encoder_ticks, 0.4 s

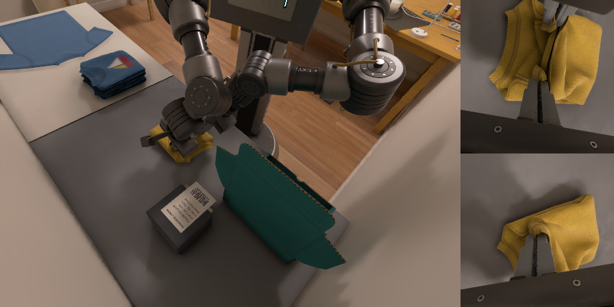R joints 93 -20 -146 44 -75 47 -5, 563 -80 47, -24 -30 -92, -40 -84 37, 3. L joints 82 14 -102 106 -50 -20 -28, 475 -38 45, 16 -46 -87, -39 -84 37, 3. Torso joints 697. Base. Camera 916 169 625, -56 -13 -82, -36 93 10
3109,1815,389,2544,1197,2581,1995,3,2980,2208,892,3253,1479,1821,1733,3,697,0,0,2048

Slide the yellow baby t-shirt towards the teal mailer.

3077,1804,385,2491,1171,2576,1960,0,2966,2209,887,3239,1492,1821,1714,0,698,0,0,2048
